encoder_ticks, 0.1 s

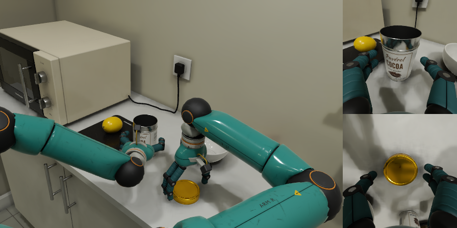R joints 62 87 -26 112 -89 97 108, 457 -361 32, 0 0 -100, -40 92 0, 103, tips 0 -60 146, 12 60 147, -12 60 147. L joints 132 -2 -112 66 -148 70 30, 625 -244 74, 95 -17 -26, -18 -98 -1, 94, tips 0 55 147, 12 -56 147, -12 -56 147. Torso joints 373. Camera -133 -218 600, 86 -12 -49, -10 -99 6
2754,3033,1755,3320,1031,3150,3272,103,0,-60,146,12,60,147,-12,60,147,3556,2027,772,2800,368,2839,2386,94,0,55,147,12,-56,147,-12,-56,147,373

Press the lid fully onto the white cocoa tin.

2739,3027,1748,3323,1016,3133,3272,98,0,-58,146,12,56,147,-12,56,147,3531,2009,764,2723,363,2790,2362,93,0,56,146,12,-53,146,-12,-53,146,373
